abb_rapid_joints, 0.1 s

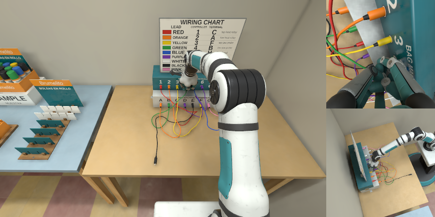R joints -4 37 75 -1 52 77, 764 45 982, 29 0 -96, 29 -95 9, 13, tips 0 25 104, 6 -9 146, 0 7 145, 4 -11 124, 23 10 79. Torso joints 608. Base. Head 0 45. Camera 22 187 1557, 71 0 -71, 0 -100 0
MoveAbsJ [-4.0,36.9,74.5,-1.5,52.0,76.9], vmax, fine, tool0;
g_MoveTo 12.7;
Set_thumb [0.0,24.7,103.9];
Set_index [5.8,-9.0,146.1];
Set_middle [-0.3,7.1,145.3];
Set_ring [4.1,-10.5,124.2];
Set_little [23.4,9.6,78.6];
Set_torso [608.4];
Set_base [0.0,0.0,0.0];
Set_head [0.1,45.0];

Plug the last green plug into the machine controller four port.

MoveAbsJ [-4.0,37.4,73.7,-1.5,51.9,77.1], vmax, fine, tool0;
g_MoveTo 21.5;
Set_thumb [0.0,27.8,98.5];
Set_index [14.1,0.8,148.5];
Set_middle [8.9,3.0,146.4];
Set_ring [12.0,-16.9,112.7];
Set_little [21.1,6.9,91.7];
Set_base [0.1,0.0,0.0];
